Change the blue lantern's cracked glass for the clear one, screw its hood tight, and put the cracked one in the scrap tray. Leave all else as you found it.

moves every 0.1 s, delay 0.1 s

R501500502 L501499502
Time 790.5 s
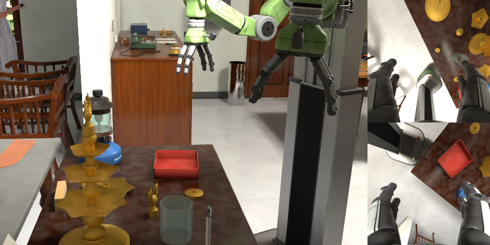C518 R512578656500600492433494426126t518426647i518574647m482574647r482426647e576544693 L553556461494600497407495537126t518574647i518426647m482426647r482574647e586512532

B502499494
B509497479
R499500501 B516494461
B522491447
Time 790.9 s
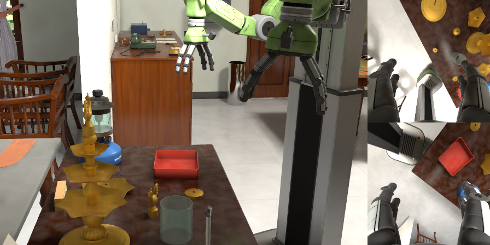C518 R511578660500600493431494428126t518426647i518574647m482574647r482426647e576544694 L546555463493600498409495541126t518574647i518426647m482426647r482574647e582512533

B524489442
B523490447
R500500502 B517493461
L506497501 B508497480
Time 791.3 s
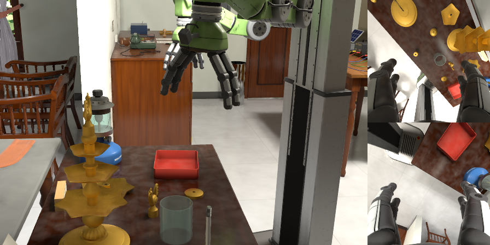C518 R500579674500600492421495439126t518426647i518574647m482574647r482426647e572544698 L504556475494600499416496554126t518574647i518426647m482426647r482574647e554512538

hold
hold
hold
hold
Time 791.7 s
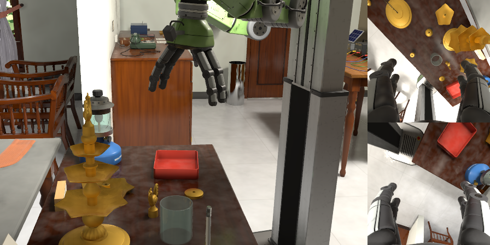C518 R502578676498600492419494441126t518426647i518574647m482574647r482426647e572544699 L502555477493600499417495556126t518574647i518426647m482426647r482574647e548513540

hold
hold
hold
hold
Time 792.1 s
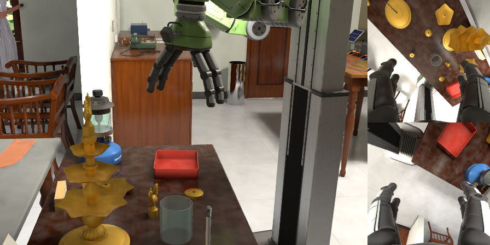C518 R500578676499600493419495441126t518426647i518574647m482574647r482426647e571544699 L500556477494600499417496556126t518574647i518426647m482426647r482574647e547512539

hold
hold
R492500495500501502500t500505500i500495500m500495500r500505500 L500503513500496502500t500495500i500505500m500505500r500495500
R481501489500502504500t500510500i500490500m500490500r500510500 L496508527501491504500
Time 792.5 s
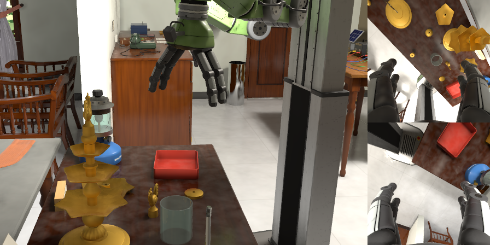C518 R501578675498600493419494441126t518427647i518572647m482572647r482427647e571544699 L502556478493600499416495554126t518573647i518427647m482427647r482573647e548514540

R475501485500503505500t500512500i500489500m500489500r500511500 L495513543503487507500t500495500i500505500m500505500r500495500
R475500483500503506500t500510500i500489500m500489500r500511500 L495515552504483509500t500497500i500504500m500504500r500496500
R475499482499502506500t500507500i500489500m500489500r500511500 L497518559506480509500t500497500i500504500m500504500r500496500
R476497482499502506500t500505500i500489500m500489500r500511500e479507492 L497519562507479510500i500501500m500501500r500499500e509526521
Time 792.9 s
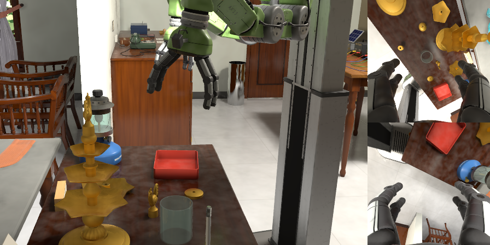C518 R489578668491599493418489445101t518441647i518558647m482558647r482442647e561549696 L499562497481598500407483534117t518567647i518434647m482434647r482566647e554532554

R476496482499502506500t500505500i500491500m500491500r500509500e480502491 L496520562508479510500t500495502i500510502m500510502r500490502
R476495482499502506500t500506500i500496500m500496500r500504500 L494521563508478511500t500500499i500501500m500501500r500499500
R475494482499502506500t500507500i500497500m500497500r500503500 L492522564509477510500t500497501i500506501m500506501r500494501
R474491482498502506500t500503501i500489500m500489500r500511500 L489520563509477510500t500490501i500514501m500514501r500486501
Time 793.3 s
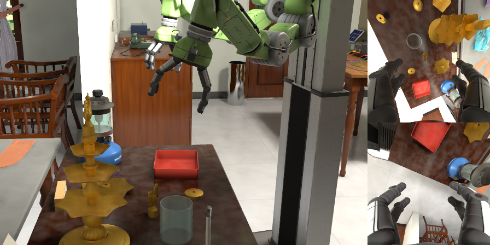C518 R479577660483598493417482447086t518448647i518550647m482550647r482450647e553550692 L496570522467594501406467502110t518564647i518438648m482438648r482562648e562549571

R474491483498502505500t500498500i500499500m500499500r500501500 L488522563509477510500t500501500i500496499m500496499r500503499
R474489483497502505500t500501500 L487521563509477510500
R475487483497501505500t500502499 L487520563509477510500i500489498m500489498r500511498
R476487484496501505500 L486521562509477511500t500502499
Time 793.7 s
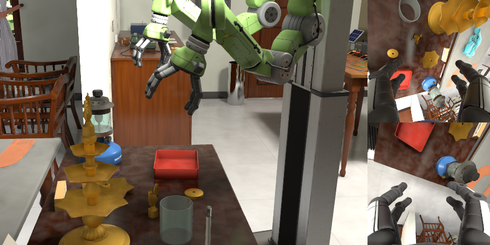C518 R469573654478597491417477450083t518449647i518548647m482548647r482452647e545550689 L491578544456590499414457472111t518564647i518437647m482437647r482562647e569561583

R475486485496501505500 L485521561510477512500
R475487484496501504500 L484521561510477512500
R475488484498501500500 L483522560510477513500
R475490485500501495500 L481522559511478514500
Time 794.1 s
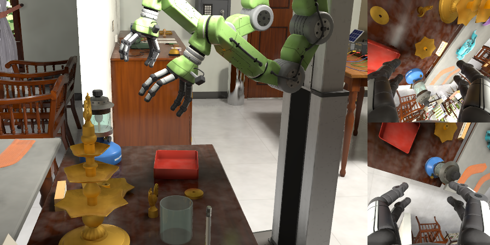C518 R457568646474596488417471452082t518451647i518549647m482549647r482451647e533547682 L483588572442581492440450437114t518565647i518435647m482435647r482565647e584572600

R475493485501501493500 L480523558512479515500
R476496485501501493500 L480524558513479516500
R477500486501501494500e472480487 L479525558513480517500e512503501
R478503487501502495500 L477525556514480518500e502503498
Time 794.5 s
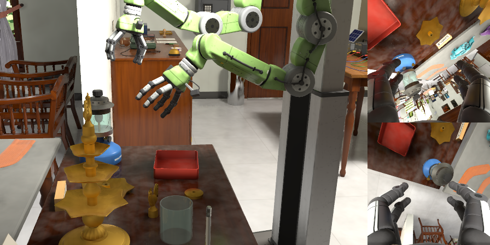C518 R448566640483598490414480453082t518451647i518549647m482549647r482451647e523540677 L475596592431571485469452418114t518565647i518435647m482435647r482565647e592575602

R479508488502502495500 L476526555515481519500
R480513489502503495500 L475526554515482520500
R480517490502503496500 L473527553516483521500
R480521490502504497500 L472528552516485521500
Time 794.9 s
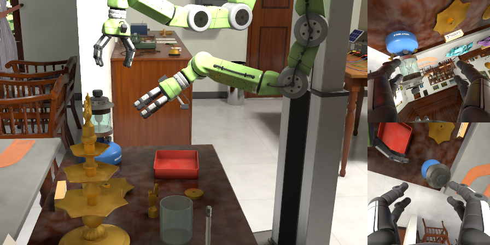C518 R439570635491599493411489456082t518451647i518549647m482549647r482451647e512534672 L465606614419554477504467406114t518565647i518435647m482435647r482565647e589576602

R481522490503504496500 L473526548516487521500
R482522490503504496500 L476523543514489519500
R483518491503504496500 L482518533511492515500
R486513492502503497500 L487512522508495511500
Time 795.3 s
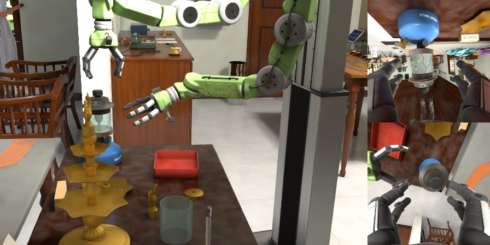C518 R431579631498600499408497460082t518451647i518549647m482549647r482451647e502529667 L454616633411536471528492404114t518565647i518435647m482435647r482565647e576576610

R493506495 L493506511505497506500
R499503497500501500500 L498501504
hold
R502499500
